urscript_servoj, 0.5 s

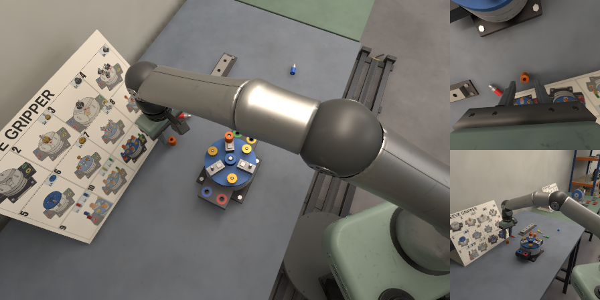R joints -56 58 -20 57 19 67 6, 504 500 60, -1 0 -100, -53 85 0, 38. Torso joints 523. Base. Camera 155 464 686, 37 -14 -92, -34 -94 1
servoj([-0.9828, 1.0201, -0.3481, 1.0027, 0.3253, 1.1708, 0.1035])
rq_move(166)
set_torso([0.523])
set_base([0.000, 0.000, 0.0000])

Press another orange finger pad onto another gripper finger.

servoj([-0.9806, 1.0333, -0.3424, 1.0141, 0.3267, 1.1402, 0.0937])
set_base([0.000, 0.000, 0.0001])
